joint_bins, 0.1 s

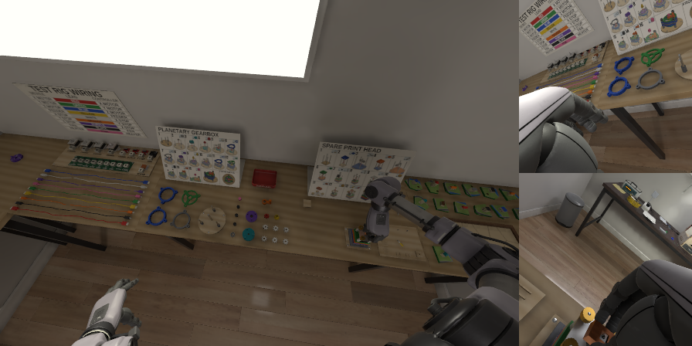R joints -21 58 93 78 -103 -147, 183 -538 119, -2 2 -100, -85 52 3, 18, tips 14 30 124, 22 64 125, 5 63 126, -12 43 56, -28 40 50. L joints -19 19 133 11 -76 13, 369 320 220, 0 0 -100, -100 0 0, 96, tips 15 12 123, 26 -105 124, 5 -106 125, -16 -106 122, -40 -102 103. Torso joints 711. Base. Head -28 58. Camera 221 -32 910, 47 -25 -85, -47 -88 0

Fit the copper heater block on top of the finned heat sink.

127 130 130 130 129 129 50 128 127 128 128 129 128 128 129 128 128 128 128 128 128 128 128 128 128 128 128 128 255 128 128 128 128 128 128 128 128 128 128 128 128 128 128 128 128 128 128 128 128 128
